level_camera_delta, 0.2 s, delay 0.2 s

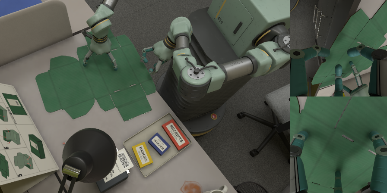R -92 896 625, -1 100 0, 90 0 44, 142, tips 0 -82 146, 70 41 146, -73 40 145. L 135 861 578, -40 89 -20, -2 -22 -97, 43, tips 0 30 133, 26 -15 133, -26 -15 132. Base. Camera 1660, 12 89 44, 99 -13 0

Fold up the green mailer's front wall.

R503518509499500500491t500505502i497499501m508501503 L497516502499500502501t500500499i500500500m500500501 B500500500
